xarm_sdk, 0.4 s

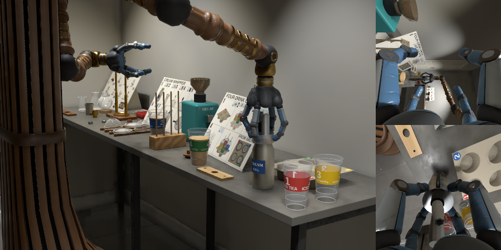R 526 -662 196, 1 0 -100, 42 -91 0, 71, tips 0 -46 178, 44 0 178, 0 45 178, -46 0 178. L 460 109 417, 70 -71 2, 50 51 70, 140, tips 0 80 179, 80 0 178, 0 -79 179, -79 0 179. Base. Camera -739 -2116 604, 53 82 -19, 84 -54 1
right.set_servo_cartesian([525.6, -662.0, 196.0, 180.0, -0.6, 24.8])
right.set_gripper_position(309)
right.move_thumb(0.0, -45.5, 178.3)
right.move_index(44.4, -0.4, 178.1)
right.move_middle(0.1, 45.0, 177.8)
right.move_ring(-46.3, 0.0, 178.2)
left.set_servo_cartesian([460.2, 108.7, 417.3, 88.6, 45.2, 43.4])
left.set_gripper_position(607)
left.move_thumb(0.0, 79.7, 178.5)
left.move_index(79.5, 0.3, 178.5)
left.move_middle(-0.2, -79.5, 178.6)
left.move_ring(-79.4, -0.2, 178.6)
base.move(0.0, 0.0, 0.0)

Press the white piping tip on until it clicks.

right.set_servo_cartesian([526.1, -661.6, 190.8, 179.9, -0.7, 24.7])
right.set_gripper_position(244)
right.move_thumb(-1.0, -18.6, 166.4)
right.move_index(10.3, -3.4, 162.1)
right.move_middle(-0.4, 11.0, 162.7)
right.move_ring(-7.3, -2.8, 159.3)
left.set_servo_cartesian([460.1, 108.9, 417.4, 88.6, 45.2, 43.4])
left.set_gripper_position(609)
left.move_thumb(0.0, 80.0, 178.5)
left.move_index(79.9, 0.3, 178.5)
left.move_middle(-0.2, -79.9, 178.6)
left.move_ring(-79.8, -0.2, 178.6)
base.move(0.0, 0.1, 0.0)
